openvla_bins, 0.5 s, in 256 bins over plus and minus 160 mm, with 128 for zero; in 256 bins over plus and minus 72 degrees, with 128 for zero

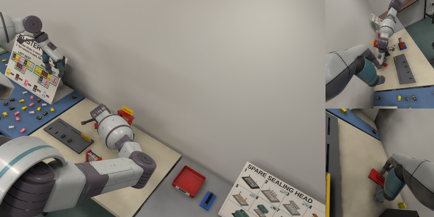R -349 99 1735, 7 67 74, -26 -70 66, 29, tips 23 24 136, 24 92 137, 9 54 92. L -549 -182 1508, -17 74 65, -94 -31 11, 17, tips 22 -32 153, 23 -84 155, 9 -55 93. Base. Camera 1274, 17 -74 -66

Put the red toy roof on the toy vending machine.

128 129 129 128 128 128 62 128 128 126 128 128 126 128 129 129 128 128 128 128 128 128 35 128 128 128 128 128 128 128 128 128 128 128 128
